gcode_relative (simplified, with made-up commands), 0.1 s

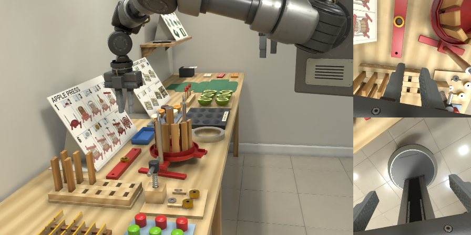R 281 -60 365, 0 0 -100, 0 -100 0, 110. L 611 343 227, 0 -1 -100, -97 -23 0, 24. Base. Camera -88 1142 511, 51 -81 -29, -85 -53 -5

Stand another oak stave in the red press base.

T2 G91 G1 X4.0 Y22.3 Z-1.7 A0.3 B0.1 C1.0 S23.9
